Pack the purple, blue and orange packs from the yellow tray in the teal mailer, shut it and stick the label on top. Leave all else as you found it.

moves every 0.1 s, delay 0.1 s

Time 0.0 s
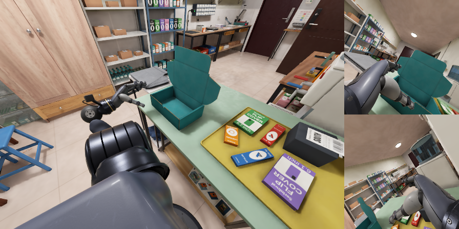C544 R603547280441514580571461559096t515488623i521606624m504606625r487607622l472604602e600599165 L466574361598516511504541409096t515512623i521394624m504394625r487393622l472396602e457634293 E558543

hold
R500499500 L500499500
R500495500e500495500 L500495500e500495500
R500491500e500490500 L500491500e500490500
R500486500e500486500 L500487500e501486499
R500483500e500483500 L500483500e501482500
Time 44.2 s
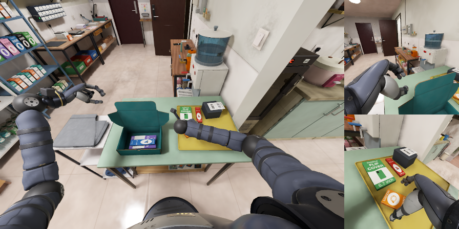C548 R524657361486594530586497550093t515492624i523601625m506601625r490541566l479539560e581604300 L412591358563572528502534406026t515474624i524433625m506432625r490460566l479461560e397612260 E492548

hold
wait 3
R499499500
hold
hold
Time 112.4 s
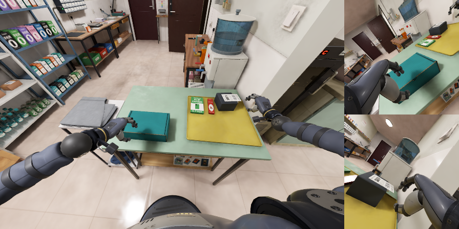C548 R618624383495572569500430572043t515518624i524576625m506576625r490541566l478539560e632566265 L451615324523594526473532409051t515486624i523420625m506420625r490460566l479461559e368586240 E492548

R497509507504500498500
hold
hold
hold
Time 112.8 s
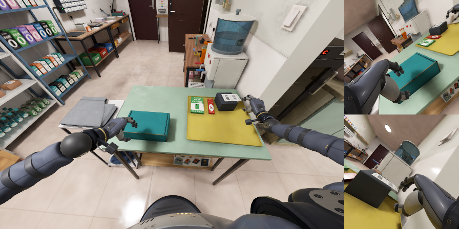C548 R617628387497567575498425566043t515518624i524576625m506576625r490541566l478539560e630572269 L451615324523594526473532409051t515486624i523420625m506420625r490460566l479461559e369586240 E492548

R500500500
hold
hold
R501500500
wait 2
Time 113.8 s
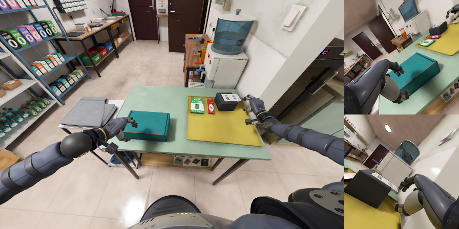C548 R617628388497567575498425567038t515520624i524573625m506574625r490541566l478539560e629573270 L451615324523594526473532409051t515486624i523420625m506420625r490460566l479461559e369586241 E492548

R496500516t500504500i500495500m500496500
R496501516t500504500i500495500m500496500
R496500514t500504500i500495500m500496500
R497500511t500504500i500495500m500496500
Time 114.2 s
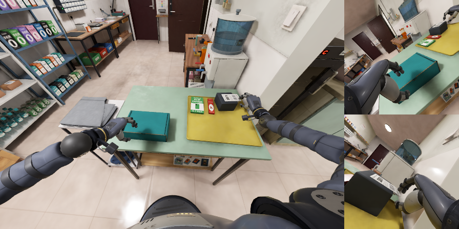C548 R615628395497567575498425567027t515526624i524567625m506568625r490541566l478539560e627576274 L451615324523594526473532409051t515486624i523420625m506420625r490460566l479461559e369586240 E492548

R498500508t500504500i500495500m500496500
R499499505t499504500i500495500m500495500
Rt499504500i500495500m500496500
Rt500505500i500495500m500495500
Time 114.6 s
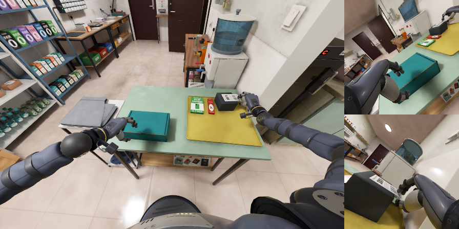C548 R614628398497567575498425567016t515531624i524561626m506563625r490541566l478539560e625578276 L451615324523594526473532409051t515486624i523420625m506420625r490460566l479461559e369586240 E492548

Rt500505500i500494500m500495500
Rt500505500i500494500m500495500
Rt500505500i500494500m500495500
Rt500506500i500499499m500495500
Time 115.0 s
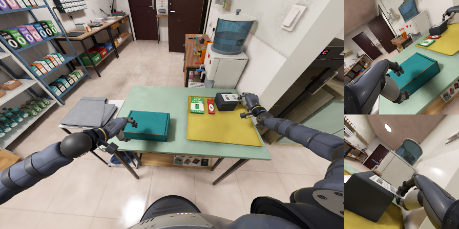C548 R614628398497566575498425566006t515535625i524555626m506557625r490541566l478539560e625578276 L451615324523594526473532409051t515486624i523420625m506420625r490460566l479461559e369586240 E492548

Rt500505500m500495500
Rt500504498i499494498m500499499
Rt501509496i498492498m500496497r500500498l501500498
Rr500500497
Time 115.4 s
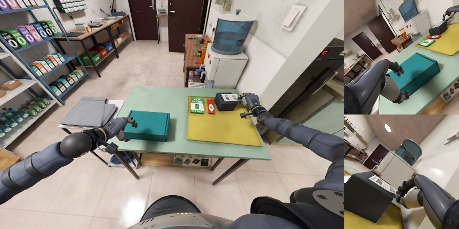C548 R615628398498566575498425566001t515538625i525554626m506555626r490541566l478539560e625578276 L451615324523594526473532409051t515486624i523420625m506420625r490460566l479461559e369586241 E492548

Rr500500497l501500497
Rt501508498i498493498m499496498r500500497
Rt501509497i498492497r500500497l500500497
Rt501510497m499495498r500500497
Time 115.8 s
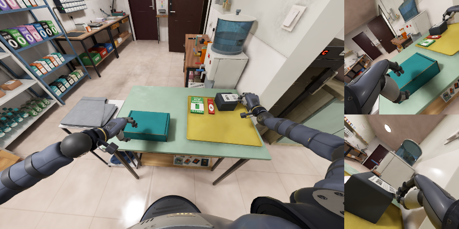C548 R615627398497566575498425566000t515540624i524553626m506554624r490540562l479539556e625578277 L451615324523594526473532409051t515486624i523420625m506420625r490460566l479461559e369586241 E492548

Rt501511497i498491497r500500497l500501498
R500503500t501512496m500495498r500500497l501501498 Lt500496501i500504501m500504500
R499498500 Lt500488500i500512500m500512500
R497493500i498490496m500494497r500501498l500501498 Lt500488500m500512500
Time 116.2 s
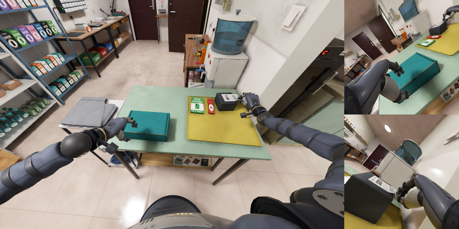C548 R615627398497566575498425566000t515541624i524553626m506553624r490540559l479540553e625578276 L451615324523594526473532409047t515484624i523422626m506423625r490460566l479461559e369586241 E492548

R495485500 Lt500499500i500502500m500501500
R492477499 Lt501490498i500505499m500505498r500500499l500500499
R489467498i498494498r499501499l500501499 Lt500499500i500503500m500503500r499500500l501500500
R485461499 Lt500497500i500505500l500500501
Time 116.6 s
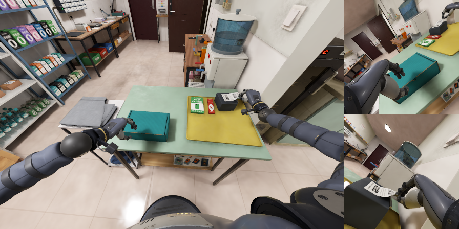C548 R612620398498567575498425567000t514541624i524551625m506553624r490541557l479541552e626575275 L451615324523594526473532409026t516473624i523431625m506432625r490460566l479461559e369586240 E492548

R481455498 Lt500494499i500503499m500503499l500499500
R473457496t502511495r500501499 Lt502478493i499511497m500510496r500500497l500499498
R463468491501501500500 Lt500498500i500501500m500502500r501500500l501500500
R455481485e501489502 Lt500494498i500504499m500504499r501500498l501500499
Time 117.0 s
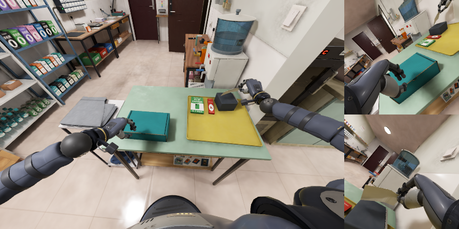C548 R602601396498566575498425566000t514541624i524550626m506553624r490542556l478542551e630567272 L451615324523594526473532409006t516460621i523440623m506439623r490460564l478460558e369586240 E492548

R451492482500501500500 Lt499512504i501494502m500494502r500500502l500500501
R450497481501501500500 L499500501l500500501
R449501481501501500500 L496500506499501500500t499509502
R449501482501501500500 L491499511498501500500
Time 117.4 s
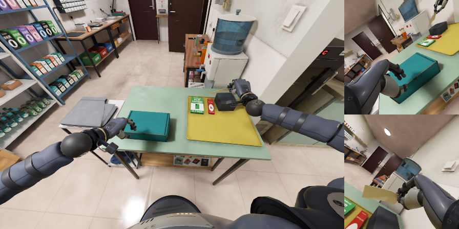C548 R578598387500565576499424565000t514540623i524550625m506552624r490543556l478542551e629566275 L450615325523594525472531409021t515471624i524434625m506434625r490460566l479461559e368586241 E492548

R449501482501501500500 L486499517496502500500
R449501481501501500500 L483499522495502500500
R449500481501501500500e481516524 L481499524495502500500
R449500481501501500500e478517526 L481499524495503500500
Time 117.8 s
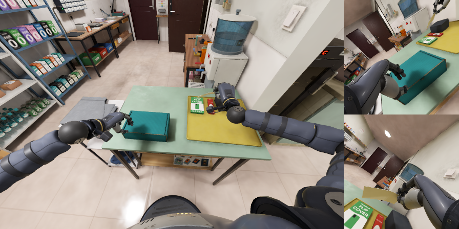C548 R556599379501564577501423564000t514540623i524550625m506552624r490543556l478542551e623573283 L443615334524595518470525408023t515472624i524434626m506434625r490460566l479461560e368582245 E492548

R449500481501501500500e474520527 L481498524495503500500
R449501481501501500500e469523527 L481498524495503500500
R449501481501501500500e464524527 L481499523495502500500
R449500481501502500500e460524527 L482500523495502500500
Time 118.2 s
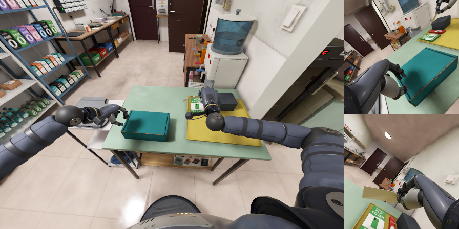C548 R536599372502563578502422563000t514540623i524550625m506552624r490543556l478542551e614580292 L436615343525596511466519408023t515472624i524434626m506434625r490460566l479461560e369581249 E492548

R449500481t503512496e456522526 L482500523495503500500
R449500481501501500500e453521523 L482499523496503500500
R449500481501501500500e450520520 L484499520496502500500
R449500481501501500500e447519517 L489499514497501500500
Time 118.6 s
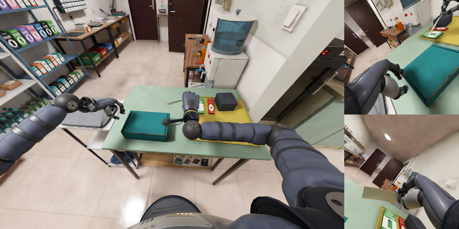C548 R514599363504562579503421562000t515540623i524550625m506552624r490543556l478542551e595590303 L428614352525597503462512408023t515472624i524434626m506434625r490460566l479461560e371580257 E492548

R449500481501501499500e445516513 L494499507
R449500481501501499500
R449500480502501500500e443523498
R450501480e442530487
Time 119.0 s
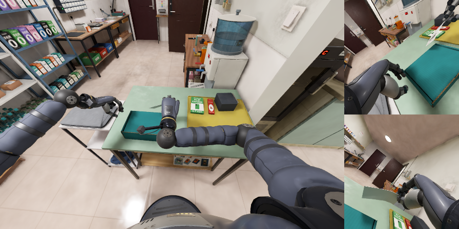C548 R491599355506560580504420560000t515540623i524550625m506552624r490543556l478542551e571598309 L426614355525597500461510408023t515472624i524434626m506434625r490460566l479461560e373580260 E492548

R450501481501501500500e443520488
R451500482501502500500e446503495
R459500484e456496497
R470500488e468497496
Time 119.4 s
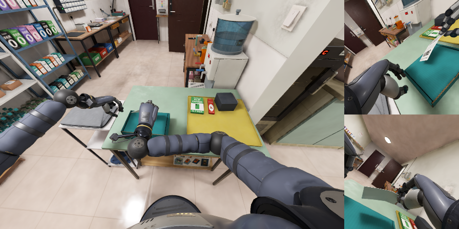C548 R468599346508559580505419559000t515540623i524550625m506552624r490543556l478542551e542605304 L426614355525597501462511408023t515472624i524434626m506434625r490460566l479461560e373580260 E492548

R485500494501500500500 L501500500
R496499498
R500500500
hold
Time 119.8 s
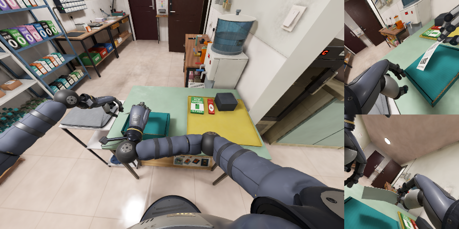C548 R464599344508558581505419558000t515540623i524550625m506552624r490543556l478542551e538604304 L426614355525597501462510408023t515472624i524434626m506434625r490460566l479461560e373580260 E492548

R501501501
R504507503e505508494
R508514507499500501500e510515489
R512522511e515514490
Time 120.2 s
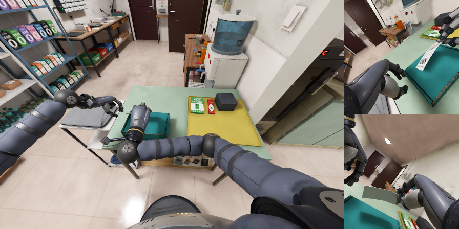C548 R465601345508558581505419558000t515540623i524550625m506552624r490543556l478542551e539606303 L426614355525597501462511408023t515472624i524434626m506434625r490460566l479461560e373580260 E492548

R514527511499500499500e517510494
R512528506498500496500e514507496
R509527500496500493500e510506496 L502500500
R507524495495500492500e505505496 L515502498
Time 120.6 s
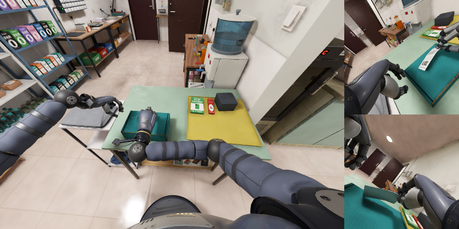C548 R470612349510560579503420560000t515540623i524550625m506552624r490543556l478542551e545611299 L426614355525597501462510408023t515472624i524434626m506434625r490460566l479461560e373580260 E492548

R505521493495501491500 L530504497
R503519492495501491500 L537505497
R501518492495500492500 L537505497
R500514494496500494500 L537505496
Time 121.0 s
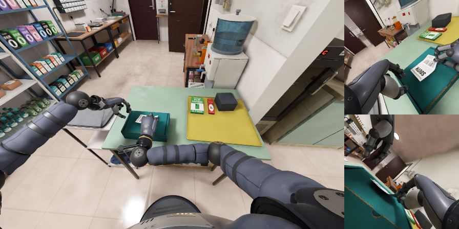C548 R472622346519564574493426566000t515540623i524550625m506552624r490543556l478542551e546613297 L438616354525597501462510408023t515472624i524434626m506434625r490460566l479461560e375583263 E492548

R500510496498500495500 L537505496
R501505497 L536505496
R500503499 L534506497
L525510498
